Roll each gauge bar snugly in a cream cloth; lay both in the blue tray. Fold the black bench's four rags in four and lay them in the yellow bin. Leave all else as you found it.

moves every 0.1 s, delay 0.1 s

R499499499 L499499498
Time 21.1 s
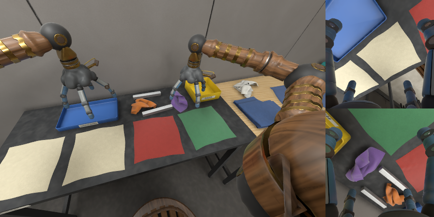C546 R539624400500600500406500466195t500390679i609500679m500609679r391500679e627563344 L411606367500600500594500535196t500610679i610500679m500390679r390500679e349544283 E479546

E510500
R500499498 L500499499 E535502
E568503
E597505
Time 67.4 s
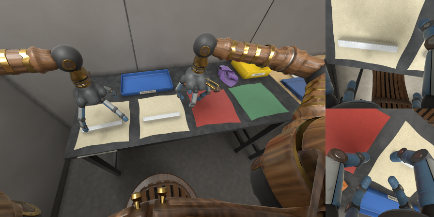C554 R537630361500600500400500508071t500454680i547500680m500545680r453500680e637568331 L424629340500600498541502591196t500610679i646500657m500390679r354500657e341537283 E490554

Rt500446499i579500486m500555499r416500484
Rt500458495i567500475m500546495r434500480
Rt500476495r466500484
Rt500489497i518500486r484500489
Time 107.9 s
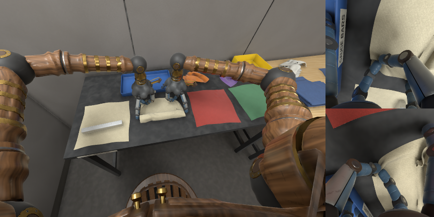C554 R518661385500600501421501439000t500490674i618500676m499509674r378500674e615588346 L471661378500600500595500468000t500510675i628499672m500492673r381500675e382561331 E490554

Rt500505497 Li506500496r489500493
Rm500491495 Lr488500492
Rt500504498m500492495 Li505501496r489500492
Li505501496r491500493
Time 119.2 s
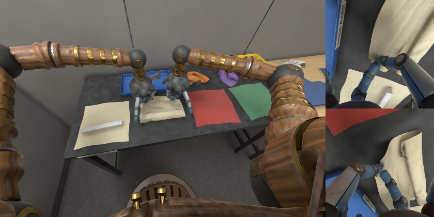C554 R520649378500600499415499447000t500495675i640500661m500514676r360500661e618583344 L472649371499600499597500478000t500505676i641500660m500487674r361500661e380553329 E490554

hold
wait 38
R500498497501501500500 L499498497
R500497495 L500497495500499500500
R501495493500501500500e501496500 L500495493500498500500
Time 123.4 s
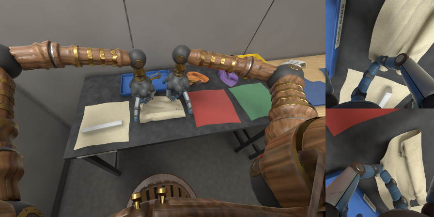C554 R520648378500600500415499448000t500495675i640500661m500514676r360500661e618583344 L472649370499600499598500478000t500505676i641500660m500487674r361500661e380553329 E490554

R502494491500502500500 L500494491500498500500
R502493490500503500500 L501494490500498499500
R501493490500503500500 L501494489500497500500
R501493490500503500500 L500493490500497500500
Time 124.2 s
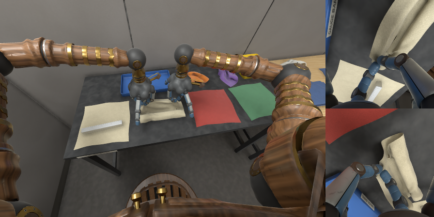C554 R522644370500600499411500455000t500495675i640500661m500514676r360500661e621581343 L473644362500600500599500486000t500505676i641500660m499487674r361500661e378549327 E490554

R502497488500505500500 L501496488500495500500
R502497488500505500500 L501497488499495500500
R501497488499505500500 L502498488499494500500
R501498488499506500500 L502498488500494500500
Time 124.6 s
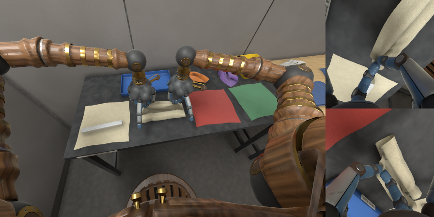C554 R523643365500600500407499462000t500495675i640500661m500514676r360500661e623582341 L474643358500600499600500494000t500505676i641500660m499487674r361500661e378548327 E490554

R501499488500506500500e501498499 L501498488500495500500
R501499487500505499500e503499499 L501499488500495500500
R502500487500505499500e503503498 L501501487500494500500
R501502488500505500500e502503498 L501502488500495500500
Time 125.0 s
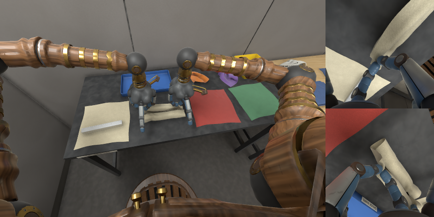C554 R523642360500600500404500471000t500495675i640500661m500514676r360500661e625582340 L475643353500600499600500503000t500505676i641500660m499487674r361500661e377547326 E490554

R501503489499505500500e502504498 L502502488500495500500
R502503489499505500500 L502503489500495500500
R502503489500505500500 L501504489500495500500
R501504489500505500500 L501505488500495500500
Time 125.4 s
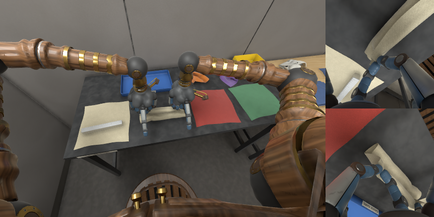C554 R524644356500600499402499479000t500495675i640500661m500514676r360500661e626583339 L476644348500600499599500511000t500505676i641500660m499487674r361500661e377547326 E490554

R500505489500505500500 L501505489500495500500
R501506490500504500500 L501506490500496500500
R501507490500504500500 L501507491500496500500
R501507491500504500500 L501507491500496500500
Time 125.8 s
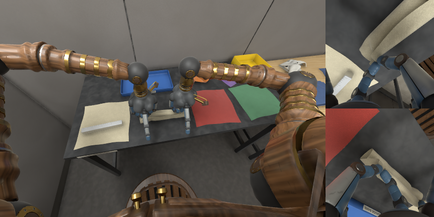C554 R525647351499600499401499487000t500495675i640500661m500514676r360500661e628587337 L476647343499600499598501519000t500505676i641500660m499487674r361500661e378549327 E490554

R501508492500504499500 L500508491500496499500
R500508492500504499500 L500509492500495499500
R500508492500504500500 L500509493500495500500
R500509494500504500500 L500509494500497500500
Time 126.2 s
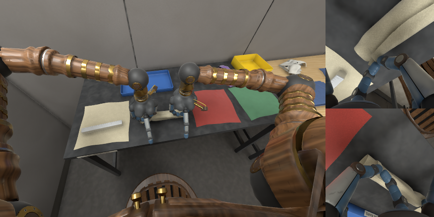C554 R525651348500600499400500492000t500495675i640500661m500514676r360500661e628589336 L477651341500600499597500526000t500505676i641500660m499487674r361500661e378550327 E490554

R500510495500503500500 L501509495500498500500m501512493
R500509496500502500500 L500509496500498500500
R500507497 L500507497500498500500
R500504498500501500500 L500505497
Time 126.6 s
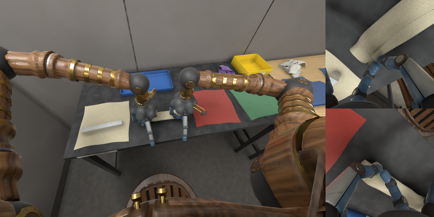C554 R525655347500600499400500496000t500495675i640500661m500514676r360500661e628592334 L477655339500600499596500529000t500505676i641500660m499487674r361500661e378553328 E490554

R500503498 L499503498
hold
L499500499
L500500499500499500500
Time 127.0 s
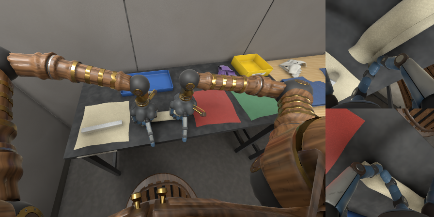C554 R526656346500600499400500497000t500495675i640500661m500514676r360500661e629593334 L477656339500600499596500529000t500505676i641500660m499487674r361500661e378554328 E490554

hold
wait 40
R499500499 L499500498
R500501498 L499501497
R500502497 L499502497
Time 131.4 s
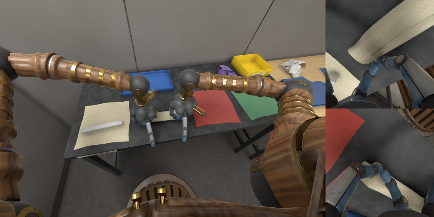C554 R526656346500600499400500497000t500495675i640500661m500514676r360500661e628593334 L477657339500600499595500530000t500505676i641500660m499487674r361500661e379554328 E490554

R500503496 L499503497
R501503496 L499503496
R501503497 L499503496
R501503497 L499503496
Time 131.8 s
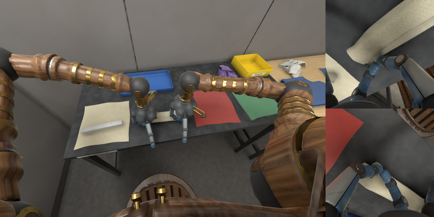C554 R526658345500600499400500497000t500495675i640500661m500514676r360500661e629594333 L477658337500600499595500530000t500505676i641500660m499487675r361500661e379555328 E490554

R500502497 L499502497
R500501497 L499501497
R500501498 L499501498
L499501498
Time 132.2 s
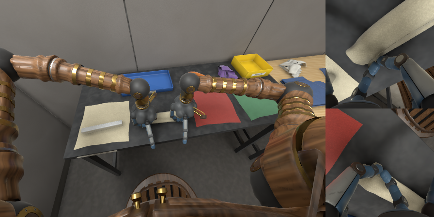C554 R526659345500600499400500497000t500495675i640500661m500514676r360500661e629595332 L477659337500600499595500530000t500505676i641500660m499487675r361500661e379556328 E490554

hold
hold
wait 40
Rt500491502i503500499m500504503r497500499 Lt500508501i502500500m501494505r496500499
Rt500477504m500511503 L499499499t500524503m501486505
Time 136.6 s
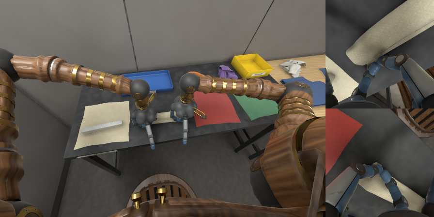C554 R526659345500600499400500497000t500495675i640500661m500514676r360500661e629595332 L477659337500600499595500530000t500505676i641500660m499487675r361500661e379556328 E490554

R500499499t500472503m500518503 Lt500528503i502500499m501480506
Rt500482502i503500498m500513501r497500498 Lt500517503i503500498m500488502r497500498
Rt500496500m500505500 L500499499t500503501m500496500
Rt500502500 Lt500497500
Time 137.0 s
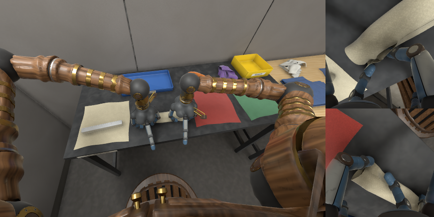C554 R526659345500600499400500497040t500469679i644500659m500529679r355500658e629595332 L477659337500600499595500530041t500531679i645500658m500471680r355500658e378556328 E490554

Rt500503499m500495498 Lm500501499
Rt500506497i494500505m500489495r506500505
Rt500509496i492500506m500485493r507500506 Lt500499500
R499498498t500506497i492500506m500490495r508500506
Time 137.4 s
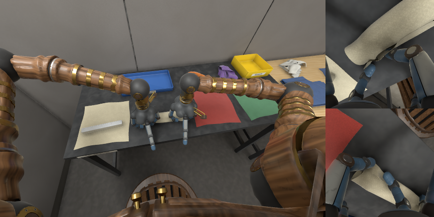C554 R526659345500600499400500497027t500475677i643500660m500522676r357500660e629595332 L477659337500600499595500530037t500528679i646500657m500472679r354500657e379556328 E490554

Ri492500506m500496499r508500506 L499498499
Rt500499501i492500506m500502502r508500506
Rt500497502i492500505m500504503r508500505
R500498499t500497502i492500505m500505503r508500505 L500499499
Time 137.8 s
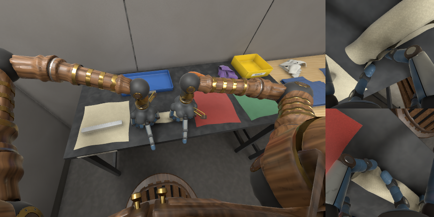C554 R526659344500600499400500497018t500478675i633500668m500516674r367500667e629595333 L477659337500600499595500530036t500528679i646500657m500472679r354500657e378556328 E490554

Rt500497502i493500504m500504503r507500504 L500498499
Ri499500501m500504502r501500501
R499499499t500496502i515500489m500508503r484500489
Rr484500489
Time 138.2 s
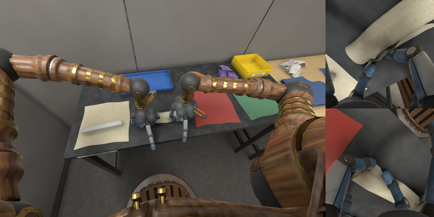C554 R526659344500600499400500497027t500475678i627500671m500521677r372500671e629595332 L477659337500600499595500530036t500528679i646500657m500472679r354500657e378556328 E490554

Rt500498501i513500490r485500489
hold
Ri503500498
Ri502500499 L499499498
R500497497i502500499r498500498 L499497496
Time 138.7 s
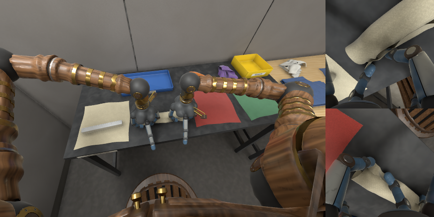C554 R526658344500600499400500497035t500472679i644500659m500527679r356500659e629595333 L477659337500600499595500530036t500528679i646500657m500472679r354500657e378555328 E490554

R501494494i502500499e501495501 L499494493
R502491491 L499489491
R502489491r497500497 L497486490
R503486495 L494484494
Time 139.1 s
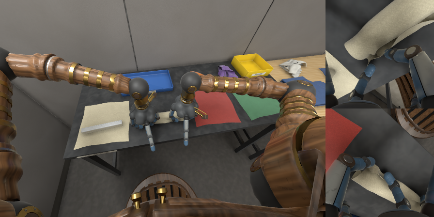C554 R527656342500600499400500497035t500472679i646500657m500527679r356500660e631592332 L476655334500600499595500530036t500528679i646500657m500472679r354500657e377552327 E490554

R505483500 L492482499
R506483503500501500500 L489482501
R506484505500500500500 L487483501
R507486506500496499500 L483486502
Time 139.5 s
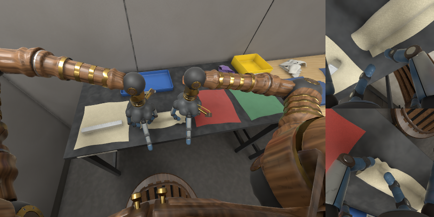C554 R529649342499600500400499498035t500472679i646500658m500527679r356500660e632589332 L473648333500600499595500530036t500528679i646500657m500472679r354500657e374548324 E490554

R509488508500493499500 L481490502
R509490509500490500500 L480492502
R510490510500487500500 L480492502
R511491510500486500500 L480492502
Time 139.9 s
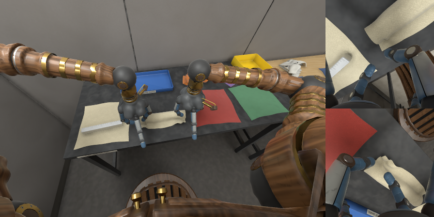C554 R533644346500600499401500487035t500472679i646500658m500527679r356500660e635585330 L466643335500600499595500530036t500528679i646500657m500472679r354500657e367545318 E490554

R511491510500487500500 L480493502
R511491510500487500500e506491495 L480493502
R511492510501487500500e505490495 L480492502
R510492510501487500500e506491495 L480492502
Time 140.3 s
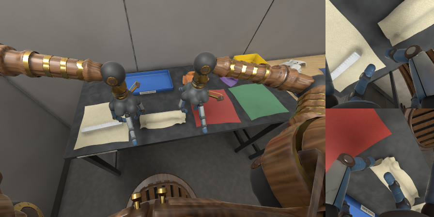C554 R539640351500600499407499464035t500472679i646500658m500527679r356500660e640580326 L456640336500600499595500530036t500528679i646500657m500472679r354500657e358541309 E490554

R510491510500487500500 L481493502
R510492508500489500500 L483494501
R508494506501491500500 L486495501
R505496505501494500500 L490496501
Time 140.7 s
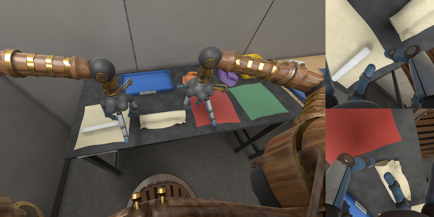C554 R543637355499600499414499449035t500472679i646500658m500527679r356500660e642578324 L449638338500600499595500530036t500528679i646500657m500472679r354500657e354540304 E490554

R503497503500496499500 L493497500
R502498501 L496498500
R500499499500499500500
hold
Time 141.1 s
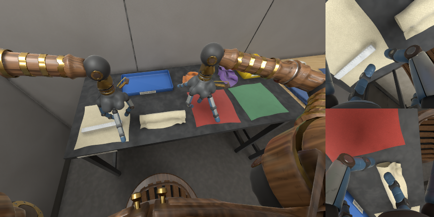C554 R545636357500600499418500443035t500472679i646500658m500527679r356500660e643577324 L445636338500600499595500530036t500528679i646500657m500472679r354500657e352539301 E490554

hold
R500499499m500501500
Rt500488504i495500504m500512504r502500501
Rt500462508i484500512m500539508r513500510
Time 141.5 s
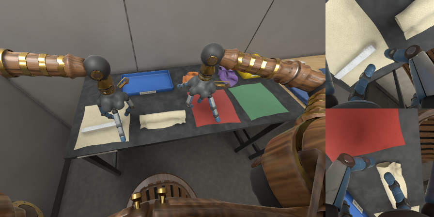C554 R545636357500600499418499442037t500472679i646500658m500528679r357500660e643578323 L445636338500600499595500530036t500528679i646500657m500472679r354500657e352539301 E490554

Rt500442505i473500517m500564504r521500513
Rt500438497i471500516m500565497r525500513
Rt500457493i479500510m500547492r520500509
Rt500476493r511500504
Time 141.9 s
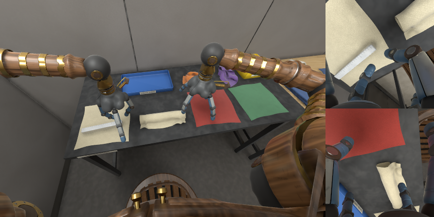C554 R545636357500600499418499442170t500405684i617500676m500595684r383500676e643577323 L445636338500600499595500530036t500528679i646500657m500472679r354500657e352539301 E490554

Rt500489496
hold
Rt500499500
Rt500508500i497500500m500497499r503500500
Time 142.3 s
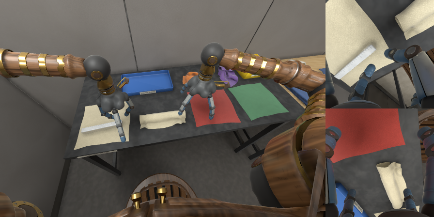C554 R545636357500600499418499442195t500388678i610500679m500610679r390500679e643577323 L445636338500600499595500530036t500528679i646500657m500472679r354500657e352539301 E490554

R497499498500502500500t500514501i491500500m500492500r508500500 L499499499
R494499498500504500500t500512500i488500500m500489500r511500500 L497499499
R491500498500506500500t500508500i489500500m500489500r511500500 L495499499
R489500498500508500500t500505499i489500499m500490499r510500499 L495498499
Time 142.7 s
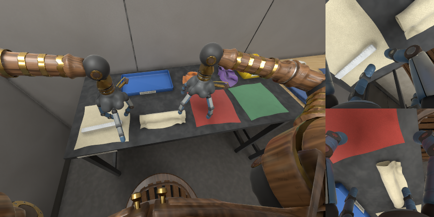C554 R543636357500600499416499446178t500402679i599500679m500600680r400500679e642578324 L445636338500600499595500530036t500528679i646500657m500472679r354500657e351539301 E490554

R488500497500509500500t500505500i489500500m500490500r510500500 L494498499
R488499497501510500500t500505500i489500500m500489500r511500500 L493498499
R487499497501510500500t500506500i488500500m500488500r512500500 L494498499
R487500497500510500500t500507500i488500500m500489500r511500500 L494498499
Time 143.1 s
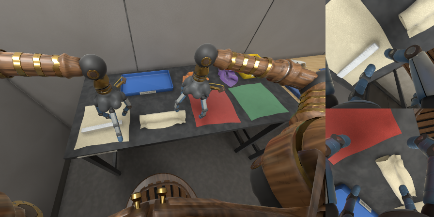C554 R538636356500600500409500459158t500409679i586500679m500586679r414500679e638578328 L442636338500600499595500530036t500528679i646500657m500472679r354500657e350539299 E490554

R487500497500510500500t500508500i488500500m500489500r511500500 L494499499
R487500497500510500500t500509500i488500500m500488500r512500500e489498511 L494499499
R487500497500509500500t500509500i488500500m500489500r512500500 L494498499
R487499497500509500500t500509500i488500500m500488500r512500500 L494497499
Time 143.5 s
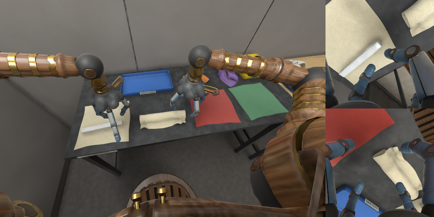C554 R532637356500600500403500474133t500420679i571500679m500572679r428500679e634578333 L440635338500600499595500530036t500528679i646500657m500472679r354500657e348539296 E490554

R487499497500510500500t500509500i488500500m500488500r512500500 L494498500
R487500497500510500500t500509500i495500500m500490500r505500500 L494498500
R487500497500510500500t500511500i495500500m500495500r505500500 L494498499
R487500497500510500500t500512500m500497500r504500500 L494498499
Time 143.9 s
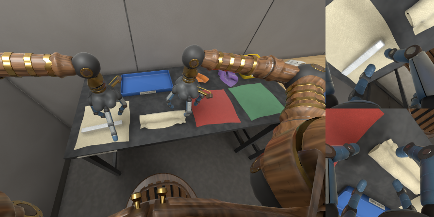C554 R526637355500600500400500491106t500433679i559500679m500559679r439500679e628578338 L437634339500600499595500530036t500528679i646500657m500472679r354500657e347538293 E490554

R488500497500510501500t500502499i495500499m500495499r505500499 L494498499
R488500497500509501500t500509498i483500496m500483496r518500496 L494498499
R488499497500509500500t500504500i500501500m500499500r501500500 L494498499
R487499497500510500500t500508500i493500499m500494499r508500499 L494498500
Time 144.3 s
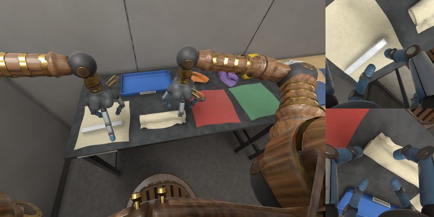C554 R521637354500600499400500504088t500442678i549500677m500549677r450500677e624579341 L434634339500600499595500530036t500528679i646500657m500472679r354500657e346538292 E490554

R487500498500510500500t500500501i508500502m500508502r492500502 L494498500
R487500497500510500500e488499509 L494498499
R488500497500510500500 L495498499
R488499497500509500500 L495498499
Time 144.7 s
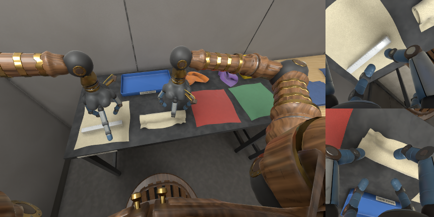C554 R515637353500600499402500520092t500444679i555500679m500555679r445500679e619579345 L432633339500600499595500530036t500528679i646500657m500472679r354500657e344537289 E490554

R488500497500509500500 L494498499
R488500497500510500500i501500500 L494498499
R488501497500510501500 L494498500
R489502497501510501500 L494498500
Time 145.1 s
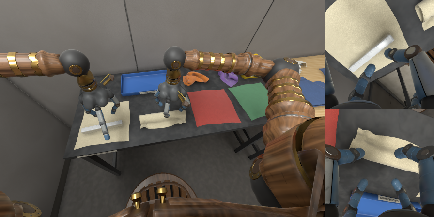C554 R509637352500600499407500537093t500443679i556500679m500556679r443500679e612580349 L429632339500600499595500530036t500528679i646500657m500472679r354500657e343537286 E490554

R488505497501510500500 L495498499
R487507497500510500500 L495498499
R486512497500509500500 L494498499
R486517496500509500500 L495498499
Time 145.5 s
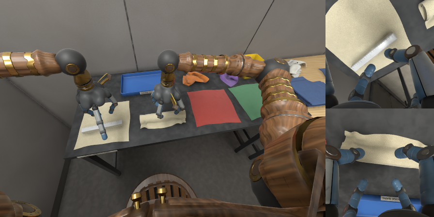C554 R503641351500600500414500550093t500443679i557500679m500556679r443500679e606582352 L426632339500600499595500530036t500528679i646500657m500472679r354500657e342537284 E490554

R488517496500507501500e488510503 L496498500
R491513498500506501500 L497498500
R494509498500505500500 L498499499
R496506498501503500500 L499499499
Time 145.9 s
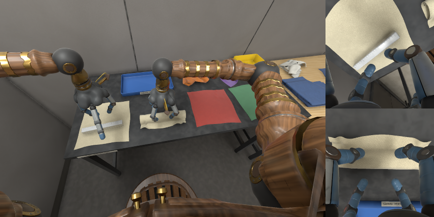C554 R499648351500600499419501559093t500443679i557500679m500556679r443500679e602586353 L424631339500600499595500530036t500528679i646500657m500472679r354500657e341537282 E490554

R498503498 L499499499
hold
hold
hold
hold
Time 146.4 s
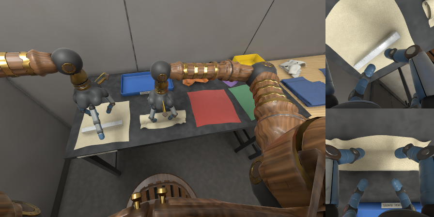C554 R498649350500600500420500560093t500443679i557500679m500556679r443500679e602587353 L424631339500600499595500530036t500528679i646500657m500472679r354500657e341537282 E490554

hold
R502499500 L503499499
hold
hold
R501500499
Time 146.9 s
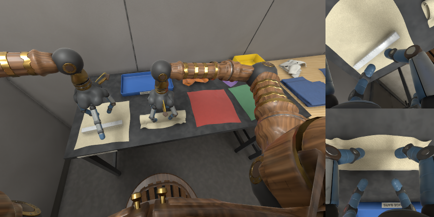C554 R498648351500600500420500560093t500443679i557500679m500556679r443500679e602587353 L424631339500600499595500530036t500528679i646500657m500472679r354500657e341536282 E490554

hold
Rt500503500i497500500m500497500r503500500
R501500499t500505500i495500500m500495500r505500500
R501502499t500505500i495500500m500495500r505500500
R501504500t500505500i495500500m500495500r505500500
R500505500t500503499i495500499m500495499r505500499
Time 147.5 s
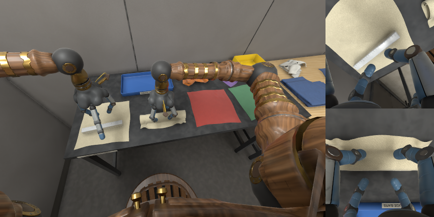C554 R498649350500600500420500560083t500448679i552500679m500551679r448500679e602588353 L424631339500600499595500530036t500528679i646500657m500472679r354500657e341536282 E490554

R500506500t500509497i486500496m500486496r514500496
R500506500t500502499i497500499m500497499r503500499
R501507500t500505499i493500498m500492498r508500498
R501507500t500496502i506500502m500507502r494500502
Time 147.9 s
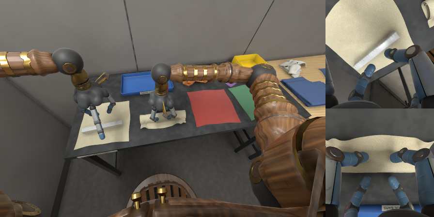C554 R498652351500600500420500560068t500455677i543500677m500542677r457500677e602589353 L424631339500600499595500530036t500528679i646500657m500472679r354500657e341537282 E490554

R501506500
R501506499
R501507499
R500506499
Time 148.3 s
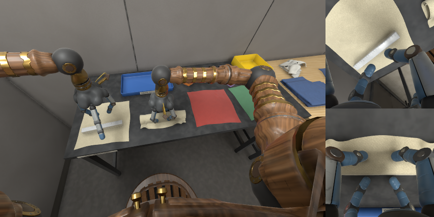C554 R498655351500600500420500560077t500451679i548500678m500548678r452500678e602591352 L424631339500600499595500530036t500528679i646500657m500472679r354500657e341536282 E490554

R500505498
R501504498
R501503499
R501502499
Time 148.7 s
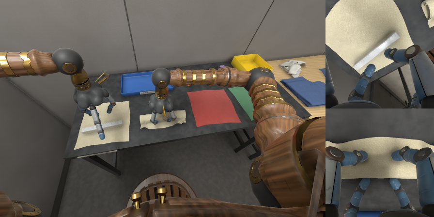C554 R498658351500600500420500560078t500451679i548500678m500549679r452500679e602592352 L424631339500600499595500530036t500528679i646500657m500472679r354500657e341536282 E490554

hold
hold
hold
Rt500505500i495500500m500495500r505500500
Rt500511500i490500500m500489500r511500500
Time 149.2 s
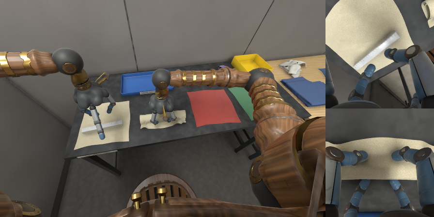C554 R498659351500600500420500560078t500451679i548500678m500549679r452500679e602593352 L424631339500600499595500530036t500528679i646500657m500472679r354500657e341537282 E490554

Rt500512500i489500500m500488500r512500500
Rt500512500i489500500m500488500r512500500
Rt500512500i489500500m500488500r512500500
Rt500512500i489500500m500488500r512500500
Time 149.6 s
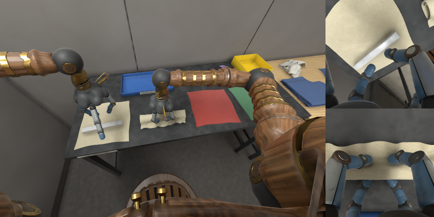C554 R498659351500600500420500560048t500467679i535500679m500534679r466500679e602593352 L424631339500600499595500530036t500528679i646500657m500472679r354500657e341537282 E490554

Rt500509499i488500500m500488499r512500499
Rt500508497i492501497m501490496r510499496
Rt500517492i481502491m502478490r522497490
Rt500523489i473502485m503469484r531497484
